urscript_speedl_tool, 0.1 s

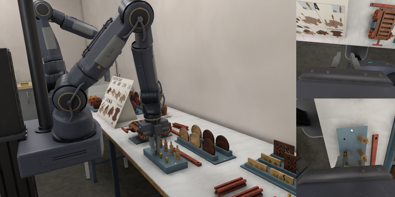R -1 395 906, 0 100 0, 90 -1 43, 10. L -238 147 1339, 0 100 0, 42 0 -91, 30. Base. Camera 440, -2 20 98, 100 8 0

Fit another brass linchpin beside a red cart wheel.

speedl(in_tool([0.000, 0.002, -0.099, 0.00, 0.00, 0.00]), a=5) # right
rq_move(254) # right
speedl(in_tool([0.000, 0.000, 0.000, 0.00, 0.00, 0.00]), a=5) # left
rq_move(185) # left
set_base([0.000, 0.000, 0.00])
